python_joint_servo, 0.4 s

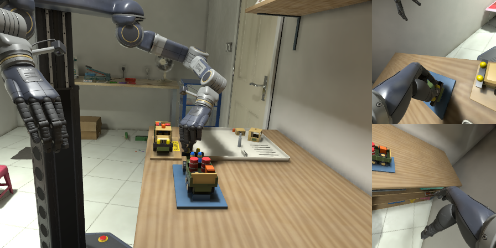R joints 80 40 -65 128 41 -98 16, 400 -287 202, 0 0 -100, 100 0 0, 96, tips 15 -12 123, 21 106 124, 4 106 125, -13 107 122, -28 104 102. L joints 54 73 -103 89 106 -54 -62, 446 140 79, 1 -2 -100, -6 100 -2, 1, tips 15 -35 124, 16 -57 125, 6 -45 63, -10 -43 56, -22 -42 51. Torso joints 630. Base. Camera 928 -538 387, -57 78 -27, 80 60 6
right.servo_j([1.388, 0.706, -1.140, 2.238, 0.708, -1.712, 0.288])
right.gripper.move(0.096)
right.move_thumb(0.015, -0.012, 0.123)
right.move_index(0.021, 0.106, 0.124)
right.move_middle(0.004, 0.106, 0.125)
right.move_ring(-0.013, 0.107, 0.122)
right.move_little(-0.028, 0.104, 0.102)
left.servo_j([0.950, 1.267, -1.797, 1.555, 1.846, -0.947, -1.090])
left.gripper.move(0.001)
left.move_thumb(0.015, -0.035, 0.124)
left.move_index(0.016, -0.057, 0.125)
left.move_middle(0.006, -0.045, 0.063)
left.move_ring(-0.010, -0.043, 0.056)
left.move_little(-0.022, -0.042, 0.051)
torso.move(0.630)
base.move(0.000, 0.000, 0.000)

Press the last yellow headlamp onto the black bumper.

right.servo_j([1.389, 0.706, -1.140, 2.239, 0.709, -1.713, 0.288])
left.servo_j([0.951, 1.270, -1.794, 1.559, 1.845, -0.949, -1.085])
left.gripper.move(0.003)
left.move_thumb(0.015, -0.033, 0.125)
left.move_index(0.015, -0.060, 0.125)
left.move_ring(-0.011, -0.042, 0.056)
left.move_little(-0.022, -0.042, 0.050)
